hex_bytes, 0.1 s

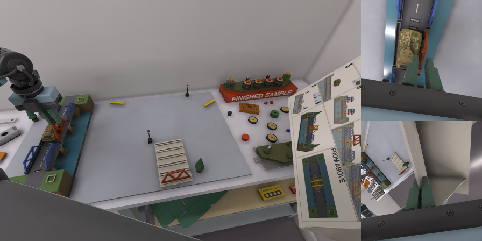R 461 148 230, -48 86 18, 81 51 -29, 3. L -436 415 402, -1 100 1, 98 0 19, 14. Base. Head 15 46. Camera 1404, 0 72 69, 100 0 0

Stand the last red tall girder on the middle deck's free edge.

800800800800800800F847F580878E80580281CE06800800800800800
